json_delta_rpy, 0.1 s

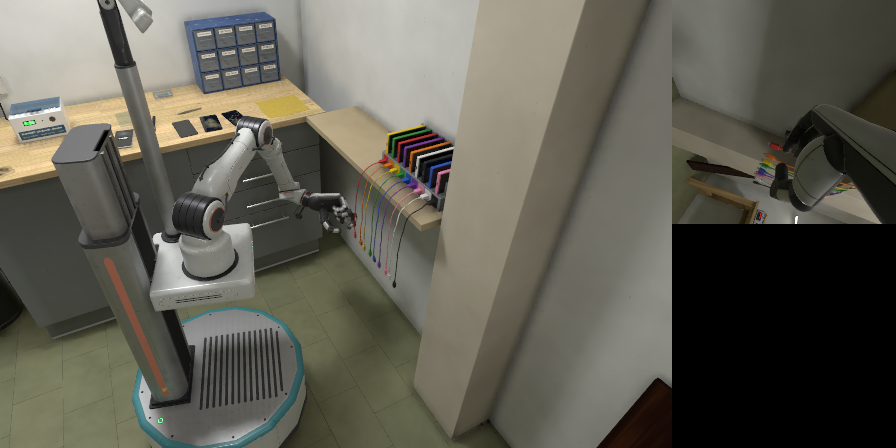R 537 275 636, 26 -93 -26, 97 25 7, 10, tips 24 44 155, 25 89 157, 9 62 105, -14 57 94, -30 55 84. Base. Camera 271 -1060 1728, 13 78 -61, 98 -18 -1

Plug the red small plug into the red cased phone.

{"arm": {"position": {"x": 4.2, "y": 1.7, "z": -4.9}, "rotation": {"roll": -1.3, "pitch": 0.7, "yaw": 1.0}}}
